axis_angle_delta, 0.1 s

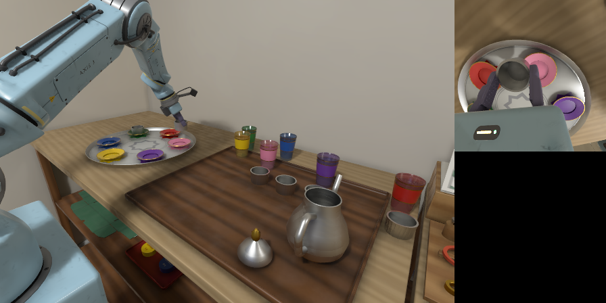R 674 270 92, 40 -15 -90, -35 -94 0, 52. Base. Camera 104 -438 346, 70 60 -39, 65 -76 0

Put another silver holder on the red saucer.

position: 1.1 5.1 -0.5; rotation: 0.00 -0.12 0.99 4.0; gripper: 4.2
base: 0.0 0.0 0.0
